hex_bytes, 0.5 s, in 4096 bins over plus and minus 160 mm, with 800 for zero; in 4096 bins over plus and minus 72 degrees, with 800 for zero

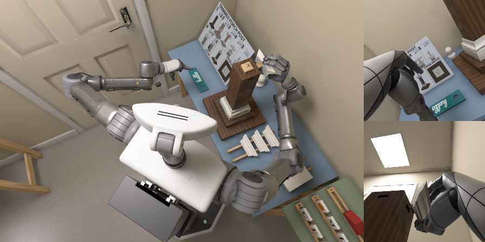R 293 904 601, -91 -12 40, 16 -99 5, 40, tips 14 22 134, 25 77 135, 6 80 136, -11 76 132. L -83 1138 725, 34 93 15, -85 37 -38, 71, tips 9 10 133, 17 -108 136, 7 -47 80, -11 -44 71. Base. Camera 1997, -7 93 36, 100 8 0

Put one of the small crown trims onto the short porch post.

82E7F080F8007F2800C0C8008008008008008008008008008008008008008008008008008004EE800800800800800800800800800800800800800800800
